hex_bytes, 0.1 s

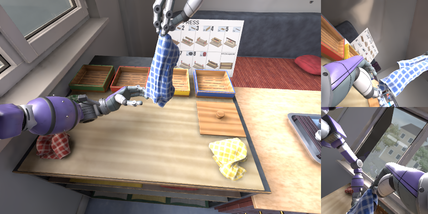R 8 132 343, -52 85 -9, -84 -53 -15, 0, tips 11 44 123, 21 46 124, 4 52 127, -13 47 121. L -69 378 365, 94 -14 -31, -31 0 -95, 40, tips 15 -19 124, 21 -74 125, 4 -74 125, -13 -75 122. Base. Head 0 50. Camera 539, 0 77 64, 100 0 0

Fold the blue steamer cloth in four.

800800800800800800FFF8008008008008008008008008008008008007F17F386E800800800952800800800800800800800800800800800800800800800800800
